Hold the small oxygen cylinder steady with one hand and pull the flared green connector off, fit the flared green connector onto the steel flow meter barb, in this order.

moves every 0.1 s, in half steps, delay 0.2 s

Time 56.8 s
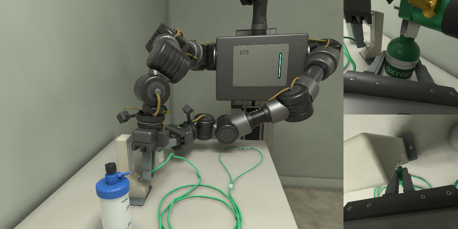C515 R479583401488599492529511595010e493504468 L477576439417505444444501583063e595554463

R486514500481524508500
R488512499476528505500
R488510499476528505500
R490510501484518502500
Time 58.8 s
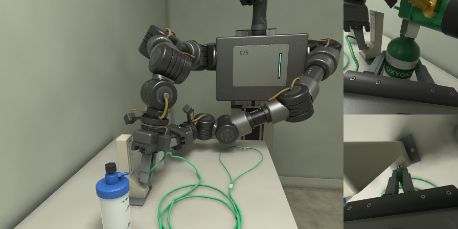C515 R478585401480596483540524588011e486504471 L477576439417505444444501583063e595554463

hold
hold
R491510505512490499500
R491512505524480497500
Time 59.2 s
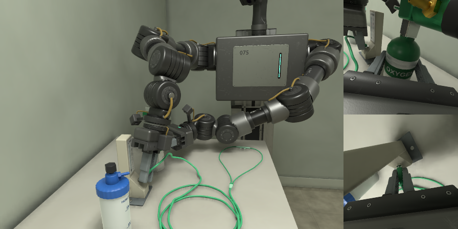C515 R478585400477594476548533581011e480503474 L477576439417505444444501583063e595554463

R489514507528474497500
R489514507528474497500
R487516508530474496500
R487514508526476497500
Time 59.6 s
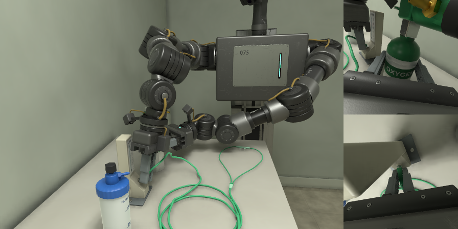C515 R478586401483598487536519591011e486505471 L477576439417505444444501583063e595554463

R490510503514484500500
R490510503504496501500
R488512503494508503500
R488512501486518504500
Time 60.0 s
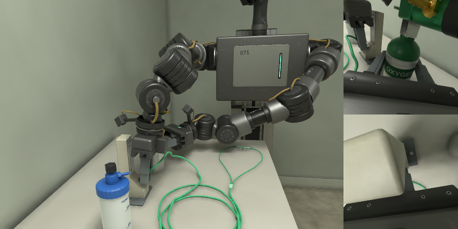C515 R478586402486599498523505597011e503512464 L477576439417505444444501583063e595554463

R488510501478524505500
R488508499474526505500e408478540
R490508499474528503500e428486535
R490506499474528505500
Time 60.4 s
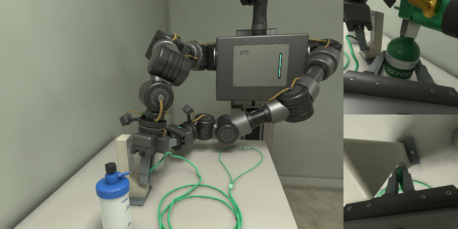C515 R477586401481597486536520591011e487507470 L477576439417505444444501583063e595554463

R490506501482522504500
R490508503492512501500
R490508503504498500500
R491508505516486498500
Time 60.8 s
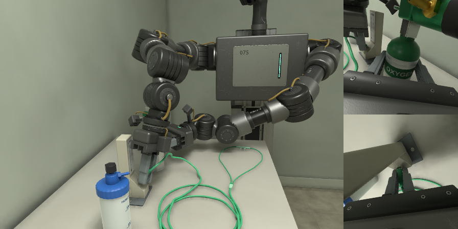C515 R477586400477594476548532582011e480506474 L477576439417505444444501583063e595554463

R491510507524478497500
R491510507526476497500
R491510507526476497500
R489512507526476497500
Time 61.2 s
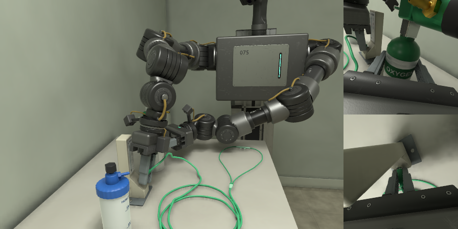C515 R477586401482598487537519591011e487507470 L477576439417505444444501583063e595554463

R491508505518482498500
R490506503508492501500
hold
hold
